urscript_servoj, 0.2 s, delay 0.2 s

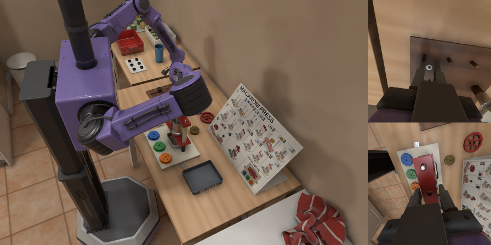R joints 122 12 60 112 -47 -71 3, 374 13 1003, 0 0 -100, 98 21 0, 46. L joints 115 44 9 91 -48 -37 36, 462 420 806, 0 0 -100, 20 -98 0, 26. Torso joints 813. Base. Camera 159 -769 1825, 20 64 -74, 97 -24 5
servoj([2.1218, 0.2076, 1.0530, 1.9581, -0.8183, -1.2312, 0.0576]) # right
rq_move(131) # right
servoj([2.0074, 0.7715, 0.1654, 1.5961, -0.8382, -0.6372, 0.6231]) # left
rq_move(184) # left
set_torso([0.813])
set_base([0.000, 0.000, 0.0000])

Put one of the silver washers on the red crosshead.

servoj([2.1205, 0.2064, 1.0530, 1.9552, -0.8172, -1.2321, 0.0564]) # right
servoj([1.9727, 0.7666, 0.1780, 1.5746, -0.8367, -0.6223, 0.6138]) # left
set_base([0.000, 0.000, -0.0002])
